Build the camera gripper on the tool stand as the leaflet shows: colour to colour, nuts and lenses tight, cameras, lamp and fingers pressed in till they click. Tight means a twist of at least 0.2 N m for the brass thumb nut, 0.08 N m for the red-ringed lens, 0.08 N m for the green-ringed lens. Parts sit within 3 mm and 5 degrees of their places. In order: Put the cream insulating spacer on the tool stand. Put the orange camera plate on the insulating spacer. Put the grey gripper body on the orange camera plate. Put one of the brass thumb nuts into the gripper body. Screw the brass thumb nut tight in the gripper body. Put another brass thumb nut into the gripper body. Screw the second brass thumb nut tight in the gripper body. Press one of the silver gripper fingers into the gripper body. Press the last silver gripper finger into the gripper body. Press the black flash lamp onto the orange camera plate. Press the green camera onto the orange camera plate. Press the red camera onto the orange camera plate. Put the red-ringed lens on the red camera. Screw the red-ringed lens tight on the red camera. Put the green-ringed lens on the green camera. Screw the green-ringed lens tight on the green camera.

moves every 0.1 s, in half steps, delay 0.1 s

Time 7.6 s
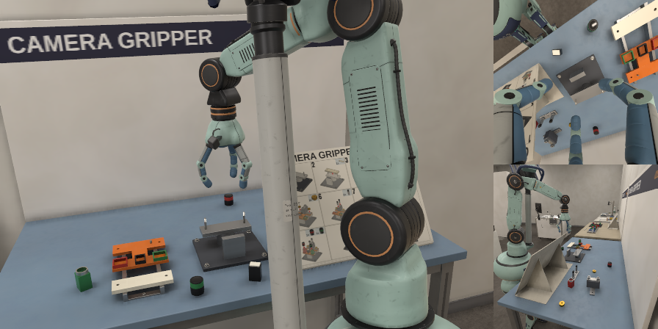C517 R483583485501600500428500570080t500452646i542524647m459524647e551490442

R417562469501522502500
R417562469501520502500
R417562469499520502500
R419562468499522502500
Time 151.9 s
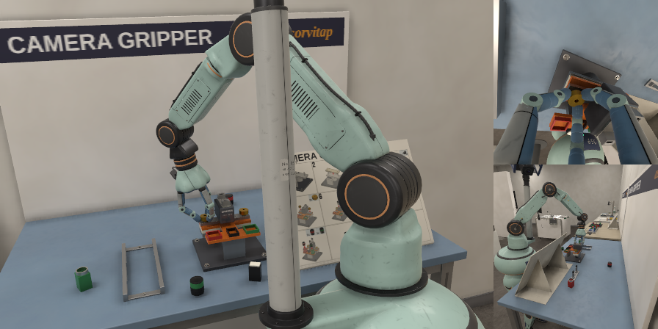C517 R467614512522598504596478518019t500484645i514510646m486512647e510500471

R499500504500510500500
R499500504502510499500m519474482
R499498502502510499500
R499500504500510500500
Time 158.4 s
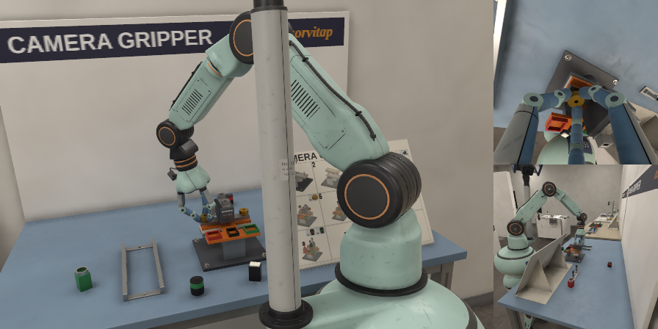C517 R467614512521598505594478527018t500484645i515505646m485512646e510499471

R501498502500510500500i473499486m519478483
R500498500500508500500
R500498500500508500500
R500498500500510500500i474501487m519476483
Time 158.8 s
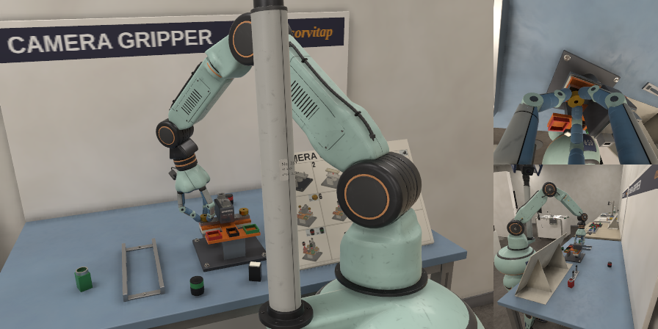C517 R467614512522598504595478522018t500484645i514505645m484512647e510500471

R500498500500510500500
R500498500502510499500
R500498500502510499500t500515492i473502487m519475482
R500498500500510500500
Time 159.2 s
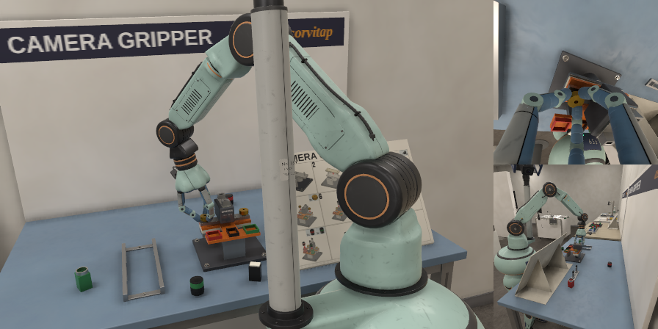C517 R467614512522598503596478516018t500484645i514505645m484512647e510500471

R500498500500510500500i473503487m519474482
R500498500499510498500
R500498500499510498500
R500500500500510500500
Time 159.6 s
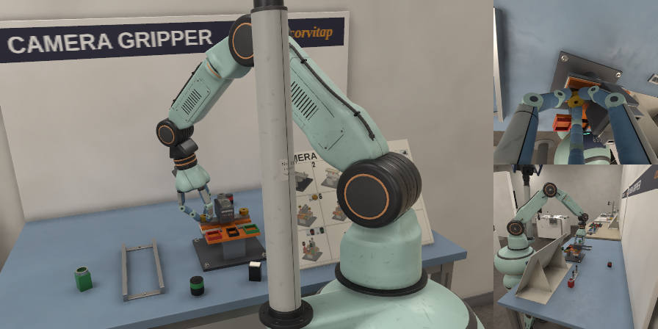C517 R467614512522597501597478511018t500484645i514505645m484512647e510500472

R500498500500510500500i474503488m519473482
R500498500502510499500
R500500500502510499500
hold
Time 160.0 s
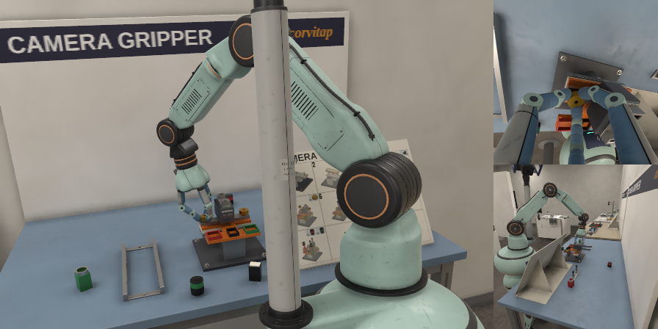C517 R467614512522598501597478506018t500484645i514505645m484512647e510500472

hold
R500498500499502498500t500512495i480500491m518480486
R500498500499498498500t500504499i494500498m506493497
R499498498502496499500t500499500i501501500m499500500
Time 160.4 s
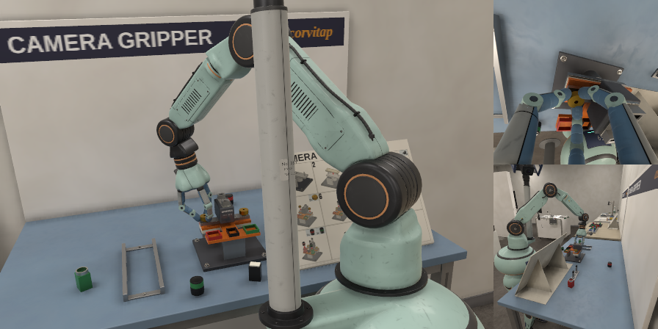C517 R467614512522598500597478507019t500484646i514505646m484513647e510501472

R499498498502492499500t500497500i503502500m497501500
R499498498500488500500t500495500i504504500m495502500
R499498498500484500500t500488500i510509500m490503499
R499498496500482500500t500490500i509509500m492502499
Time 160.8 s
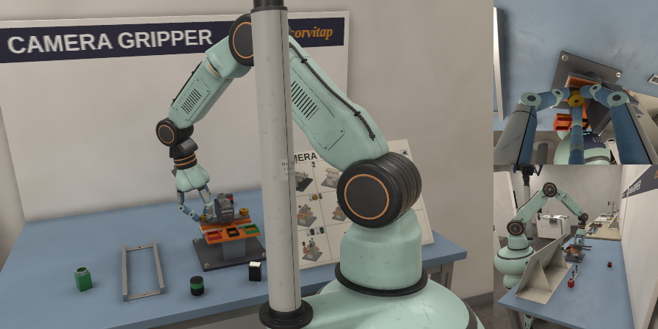C517 R467614512522598503596478516030t500478646i519508646m479515647e510500471

R499498496500482500500i506506501m496500500
R499492498m499499500
R500482500t500500501
R500466500
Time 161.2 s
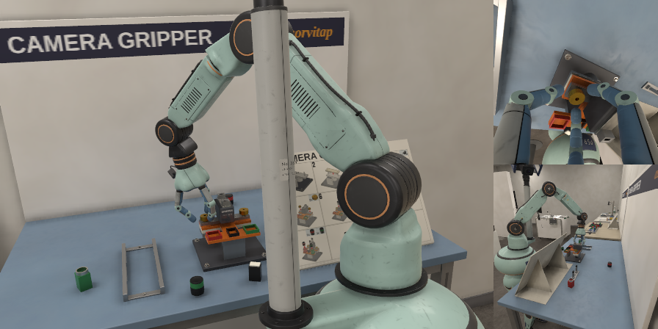C517 R467612512521598505595478523042t500471646i525514647m475515647e511498470

R501452504
R510442520500498500500
R519438540499498502500
R534450563497498505500
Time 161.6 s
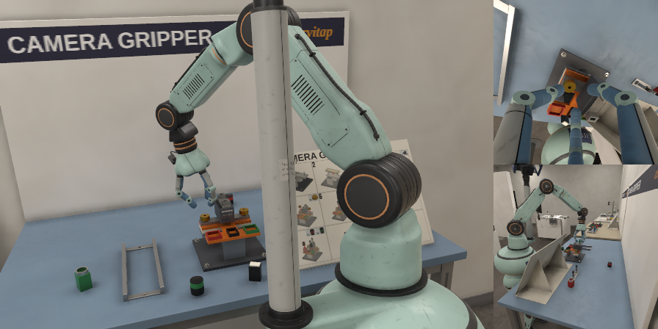C517 R469600516520598505595479524042t500471647i525514647m475515647e516494469

R546464579497498505500
R557484582498498507500
R566500582498498507500
R571518572498498507500
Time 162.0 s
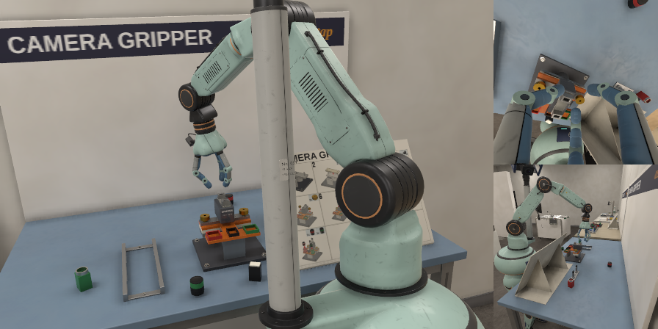C517 R480596533515599503595485526042t500471647i525514647m475515647e523494475

R579530562498496509500
R584536552500496508500
R590538542500498508500
R593538531498498509500
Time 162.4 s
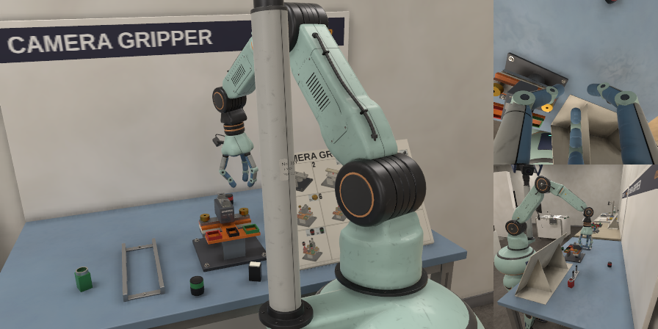C517 R498603545508600502595492528042t500471647i525514647m475515647e531495482

R597536521498496507500
R596534511500496506500
R590530503500498506500
R576526498499498504500
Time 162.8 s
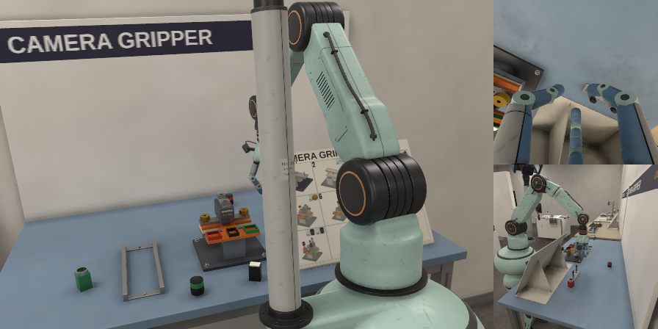C517 R519611549502600500595498531042t500471647i525514647m475515647e541494485

R563524495499498502500
R550522493499500502500
R538520494
R520516497501500502500
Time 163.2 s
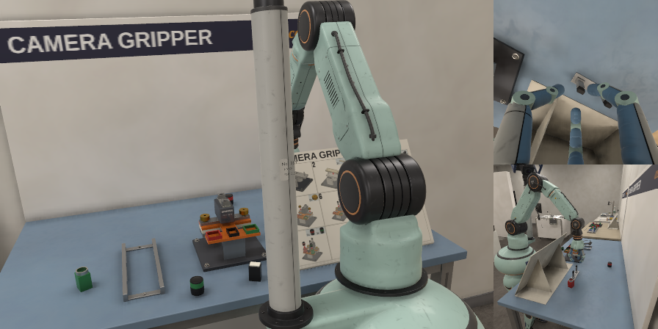C517 R530616548500600500595500531042t500471647i525514647m475515647e546494486

R506514498
hold
R500502500
hold
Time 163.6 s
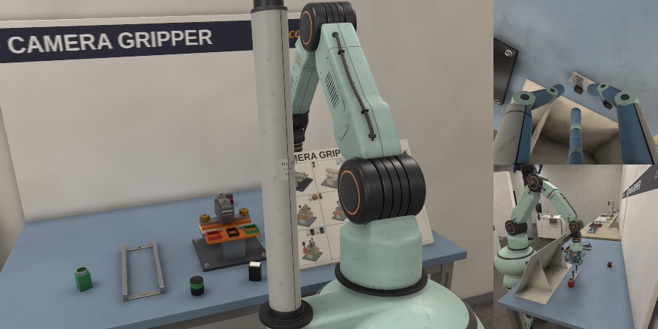C517 R531617547500600500595500531042t500471647i525514647m475515647e546494487

hold
R501508502500498500500t500506500i495498500m504497500
R503516503
R503526505499498498500t500506500i495498500m504497500
R501532504t500506500i495497500m504498500
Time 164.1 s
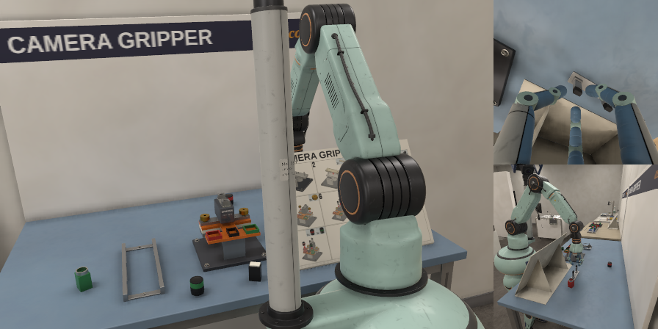C517 R532621548500600500595500533032t500477647i521513647m478512647e546496489

R501532502500498500500t500506500i495497500m504498500
R500524500t500506500i495497500m504498500
R499516498t500506500i495497500m504498500
R500510500t500506500i495497500m504498500
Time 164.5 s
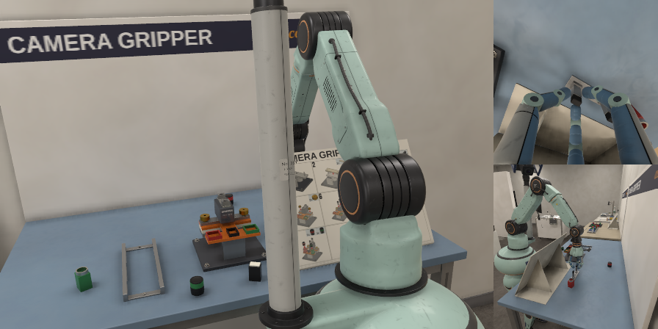C517 R532626548500600500594500533020t500484647i516509647m482510647e545499492

R500506500t500506500i495497500m504498500
Rt500506500i495497500m504497500
Rt500506500i495497500m504497500
Rt500506500i495497500m505497500
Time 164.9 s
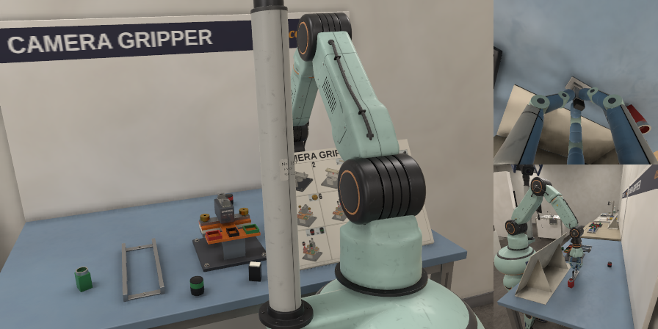C517 R532627548500600500594500533009t500491647i511507647m486508647e545500492

Rt500502499i498499499m501500499
Rt500504497i494496496m506497497
Rt500508495i489493493m510494494
Rt500510494i486492491m513493492
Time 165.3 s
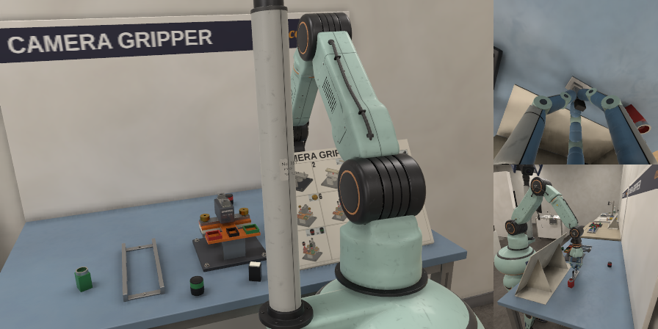C517 R532627548500600500594500533006t500493647i510506647m487507647e545500492

hold
Ri487493492m512494493
hold
R500498500
R500496500
R500494500
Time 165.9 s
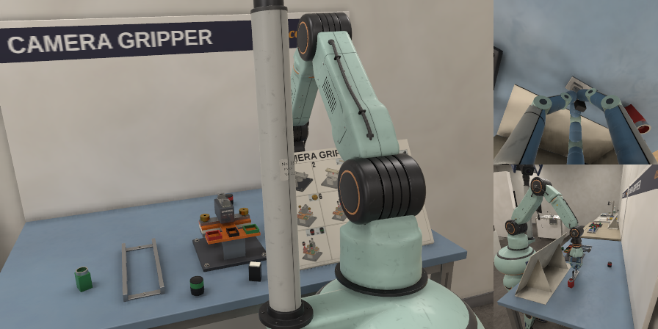C517 R532627548500600500594500533004t500493646i509505646m488506646e545499492

R500490500
R500486500
R500482500
R500480500
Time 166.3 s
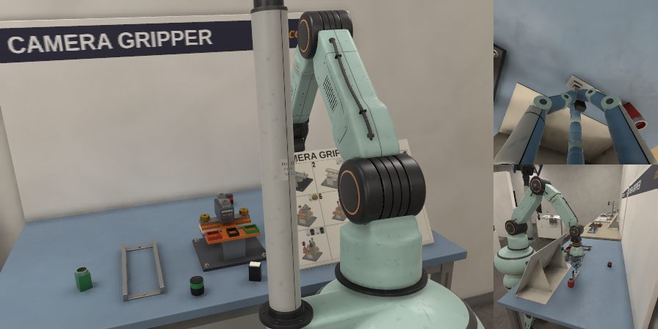C517 R532624548500600500594500533004t500493646i509505646m488506646e545498491

R500478500
R500480500
R500486500
R500490500
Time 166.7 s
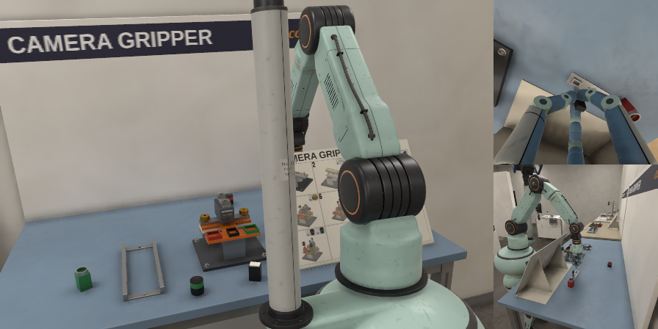C517 R532620548500600500594500533004t500493646i509505646m488506646e546496489

R500494500
hold
hold
R498494499
R493488496
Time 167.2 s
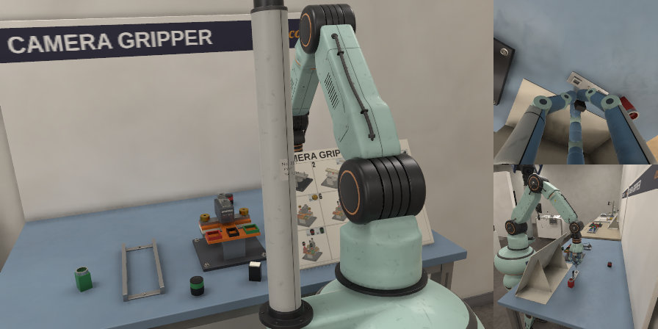C517 R532619548500600500594500533004t500493646i509505646m488506646e546495488

R481482491
R467476484501502498500
R451468478
R439462473501502496500
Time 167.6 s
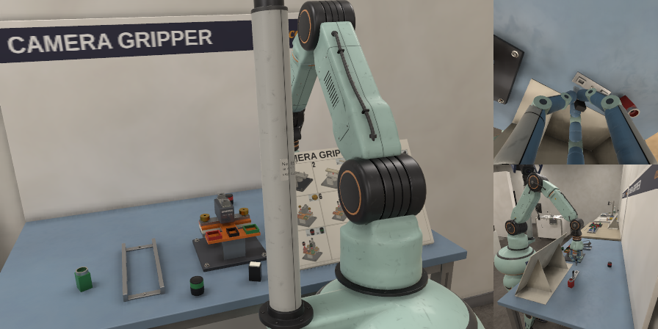C517 R526614545501600500595499533004t500493646i509505646m488506646e543492483

R431458467
R422454463501500496500
R420452464501502496500
R420452464501502496500
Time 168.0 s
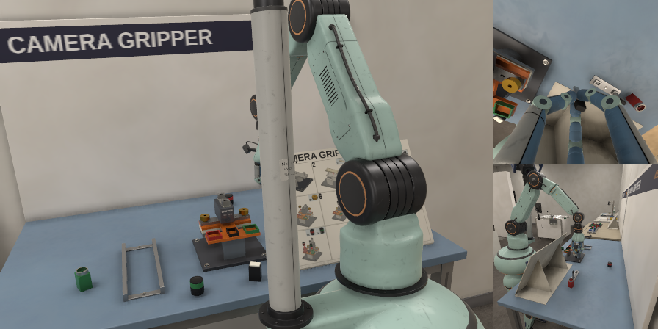C517 R510605538505600501595495532004t500493646i509505646m488506646e538488475

R419452462501502496500
R417452462
R422456465501502498500t500508496i486494492m512495494
R431462469501502498500
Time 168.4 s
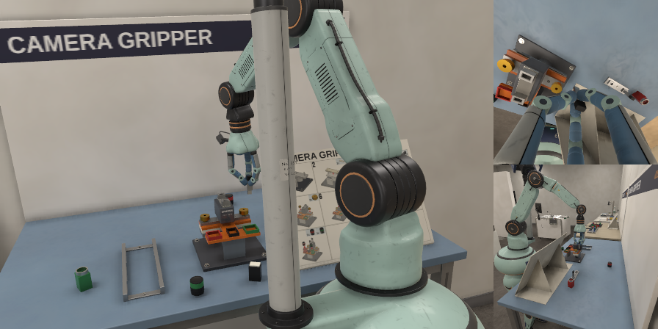C517 R493594530507600502595492530004t500493646i509505646m488506646e532486469

R440470471499500498500
R448478475499500498500
R457492480499502498500
R470508487499502498500
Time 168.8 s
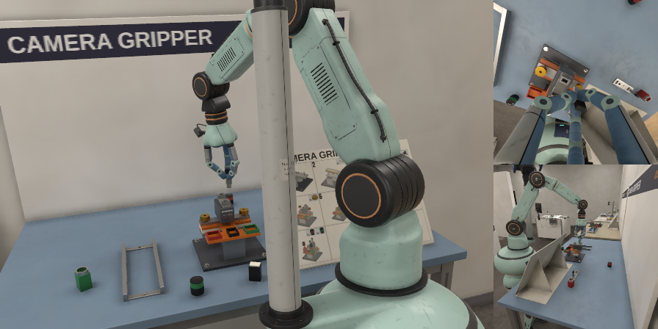C517 R480588523510599503595490530004t500493646i509506647m488507646e528486467

R484514494
R495514497
hold
hold
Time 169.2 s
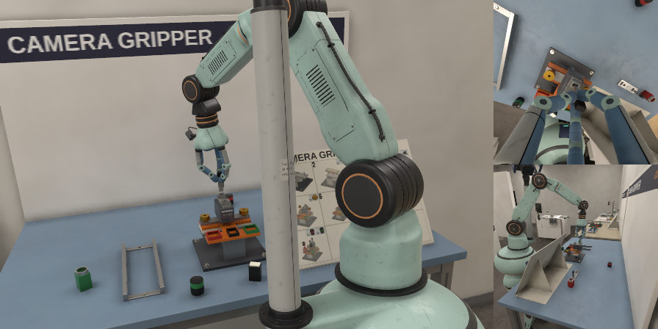C517 R477591522511599503595489529004t500493646i509506647m488507646e526488467

hold
R500504500
R498506501500498500500
R498508501
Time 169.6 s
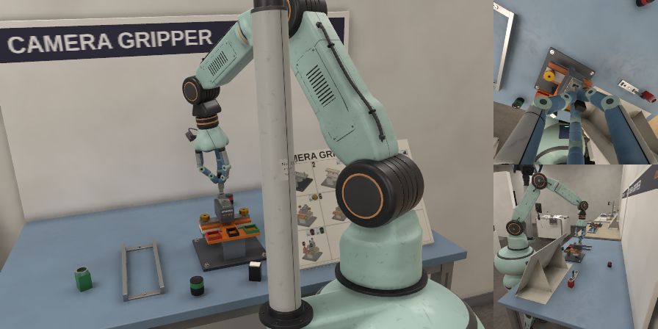C517 R477591522510599503595489530004t500493646i509506647m488507646e526488468

R498510501
R500510500
R500508500
R500506500
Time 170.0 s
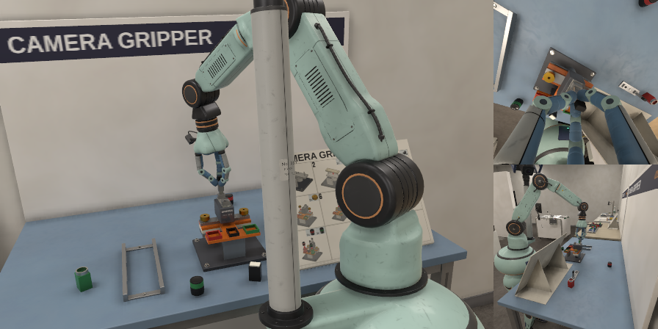C517 R477593522511599503595489530004t500494646i509506647m488507646e525488468

hold
hold
hold
R498506501499500498500t500515491i477489484m522490486
R498510501501500496500t500524484i467482471m532483474
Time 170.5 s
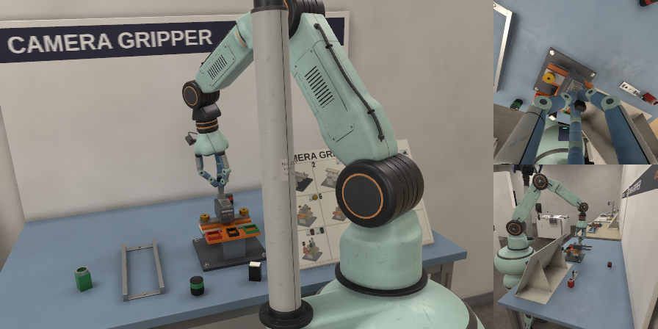C517 R477594522511599503595489530004t500494646i509506646m488507646e525489469

R498510501t500527481i464480466m535481469
R500508500i464481465
R502508499m535482469
R502510499t500524482
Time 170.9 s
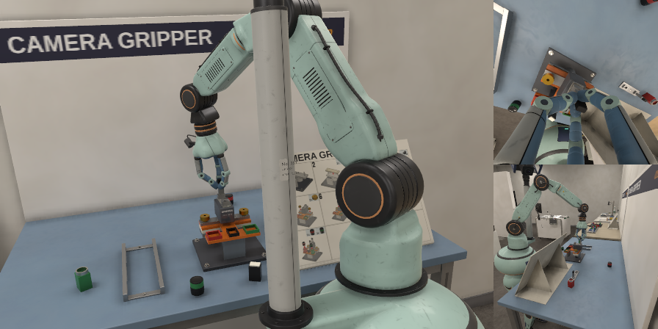C517 R477595522512599503595487530002t500496645i508505646m489506645e524490469

R500514500i465481466
R500516500
R502518499
R502518501
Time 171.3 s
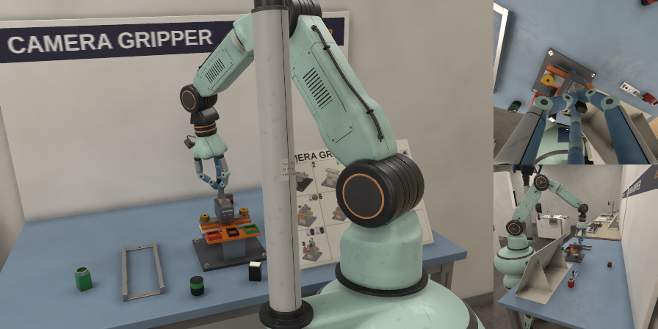C517 R477596522512599504595487530001t500496645i508505646m489506645e524490469

Rt500525481i466480468m534481471
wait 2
R502512501
R502506501
R502500501
R502496501
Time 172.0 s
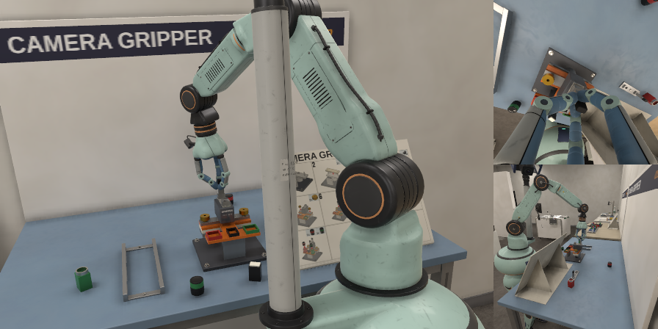C517 R477596522512599503595487530001t500496645i508505646m489506645e524490469

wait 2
Rt500520486i473484478m527485480
Rt500507496i490494494m510494495
Rt500499500i501500500m499500500
R500498500t500497500i502502500m498502500
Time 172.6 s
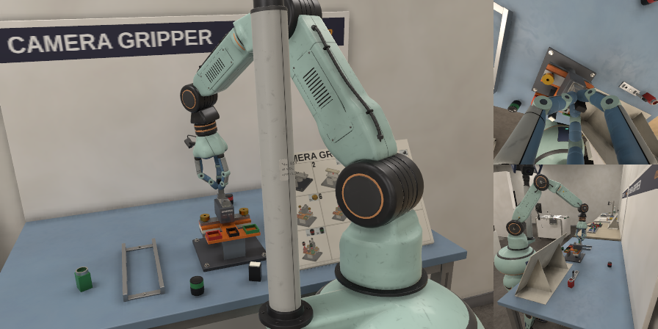C517 R477595522512599503595487530004t500494646i509505646m488506646e524489469

Rt500496499i504503499m496503499
Rt500480500i514509500m485510500
Rt500478501i516510500m482512500
Rt500483501i512507501m489507501
